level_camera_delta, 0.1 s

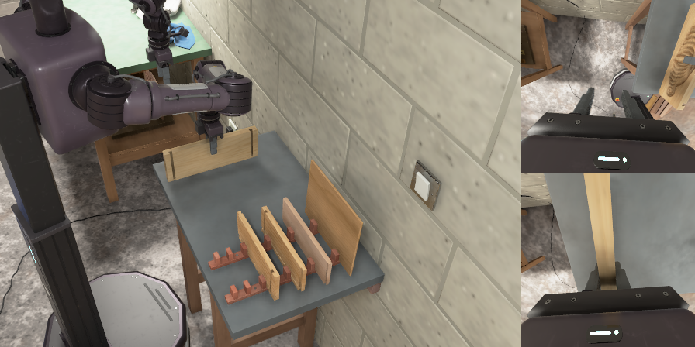R -154 1184 1434, 0 100 1, 41 0 -91, 22. L -319 1047 1635, 0 100 0, 41 0 -91, 50. Base. Camera 1286, 0 67 74, 100 0 0

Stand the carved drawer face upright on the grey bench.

R500508501500500500478 L500500500 B500500500
